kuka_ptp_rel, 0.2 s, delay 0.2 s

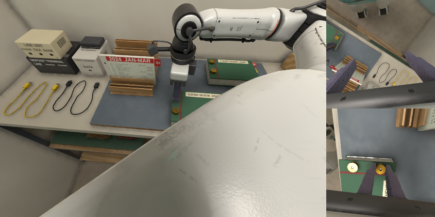R joints 83 69 -82 126 -92 93 14, 358 -282 82, 0 0 -100, 68 -73 0, 24. L joints 158 10 -121 70 -25 104 -130, 368 62 457, 0 0 -100, 0 100 0, 128. Torso joints 378. Base. Head -37 56. Camera 127 -43 475, 45 -33 -83, -60 -80 0

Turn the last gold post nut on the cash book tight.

R: PTP_REL {A1 3.83, A2 0.55, A3 -2.96, A4 0.28, A5 1.46, A6 -0.80, A7 25.41}
R: GRIP(0.2)
L: PTP_REL {A1 0.03, A2 -0.48, A3 0.13, A4 -1.69, A5 0.12, A6 1.25, A7 -0.36}
SET_torso({t1 -6.7})
